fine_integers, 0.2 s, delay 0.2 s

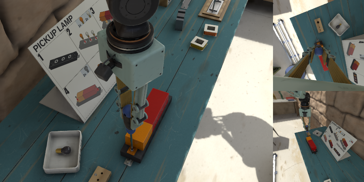R 826 641 205, 0 0 -100, 89 -45 0, 31. Camera 623 1045 801, 28 -60 -75, -90 -43 0
82596,64135,20532,-26704,-16487,-18,3142

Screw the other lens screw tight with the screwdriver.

82633,64057,20332,-30604,-6947,-23,2260
